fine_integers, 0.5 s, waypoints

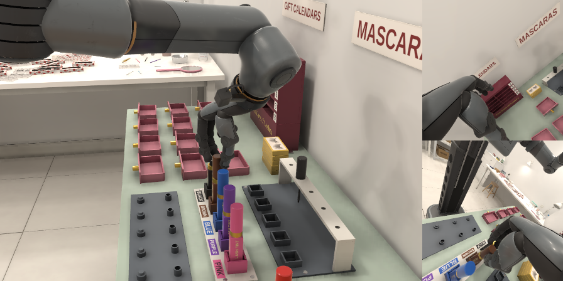R 540 -223 115, 0 1 -100, -51 86 1, 21, tips 17 28 124, 25 66 125, 6 66 124, -13 41 67. L 544 114 390, 0 0 -100, -100 0 0, 96, tips 17 13 122, 29 -106 123, 6 -107 125, -18 -107 121. Base. Camera 442 -925 448, 11 91 -39, 99 -12 0
53963,-22310,11493,-8217,30307,100,2148,1659,2770,12384,2521,6571,12473,560,6565,12450,-1314,4061,6676,54388,11354,39031,-22216,22208,5,9600,1694,1266,12196,2906,-10599,12349,560,-10691,12459,-1799,-10699,12100,0,0,0

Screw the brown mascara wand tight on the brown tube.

53845,-22311,11436,-9672,29911,-57,1956,1655,3026,12383,2516,6364,12471,560,6368,12448,-1331,4059,6687,54330,11338,39136,-22215,22215,-2,9600,1694,1266,12196,2906,-10599,12349,560,-10691,12459,-1799,-10699,12100,-17,-1,-3
